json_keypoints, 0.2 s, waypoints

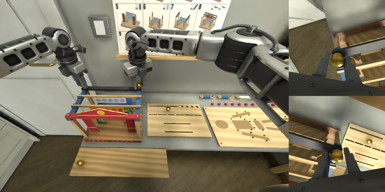R 518 -32 244, 0 0 -100, 40 -92 0, 32. L 554 237 244, 0 0 -100, -60 -80 0, 32. Base. Head -7 47. Camera 119 -9 595, 68 -8 -73, -12 -99 0
{"right": {"points": [517.6, -31.7, 364.2, 507.6, -8.0, 244.2, 528.4, -55.6, 244.3]}, "left": {"points": [554.2, 236.4, 363.9, 538.7, 215.9, 243.9, 569.7, 257.5, 244.0]}, "base": [0.0, 0.0, 0.000], "head": [-0.121, 0.821]}

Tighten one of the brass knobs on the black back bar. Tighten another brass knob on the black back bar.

{"right": {"points": [517.5, -31.3, 364.5, 506.6, -15.5, 244.5, 528.9, -47.4, 244.5]}, "left": {"points": [554.0, 236.2, 363.7, 546.3, 218.6, 243.7, 561.6, 254.4, 243.8]}, "base": [-0.1, 0.0, 0.000], "head": [-0.133, 0.821]}
